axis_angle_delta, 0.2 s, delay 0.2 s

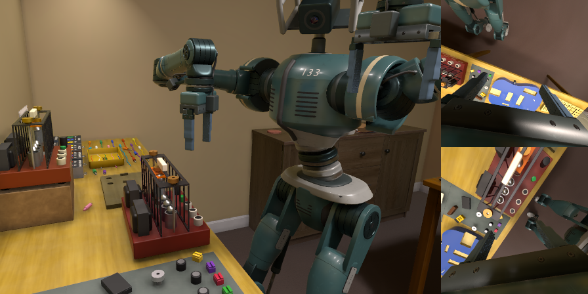R 393 -37 258, 1 0 -100, -81 -58 0, 89. L 252 332 408, 0 0 -100, 0 100 0, 110. Base. Camera 767 612 437, -54 -80 -25, -83 56 2

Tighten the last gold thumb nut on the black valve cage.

right position: -1.3 -0.2 -0.8; rotation: -0.02 0.13 0.99 3.0
left position: 0.0 0.0 0.0
base: 0.0 0.0 0.0
